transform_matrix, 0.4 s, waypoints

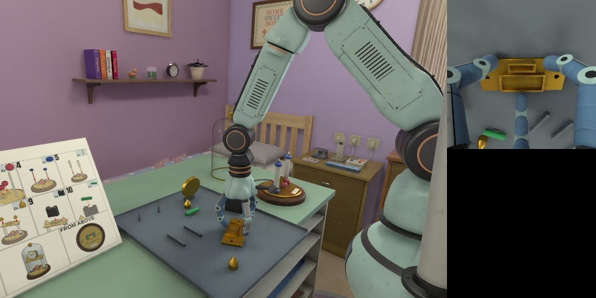R 364 142 884, -5 -3 -100, 1 100 -3, 65, tips 0 -41 146, 34 19 146, -37 21 146. Base. Camera -68 681 1298, 66 -70 -27, -72 -69 3
matrix: -0.999 0.008 -0.051 0.364 0.009 1.000 -0.028 0.142 0.051 -0.028 -0.998 0.884; gripper: 0.065; thumb: 0.000 -0.041 0.146; index: 0.034 0.019 0.146; middle: -0.037 0.021 0.146
base: 0.000 0.000 0.000

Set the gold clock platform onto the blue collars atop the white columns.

matrix: -0.992 -0.127 -0.023 0.370 -0.126 0.991 -0.043 0.136 0.028 -0.040 -0.999 0.895; gripper: 0.079; thumb: 0.000 -0.047 0.146; index: 0.040 0.023 0.146; middle: -0.041 0.024 0.146
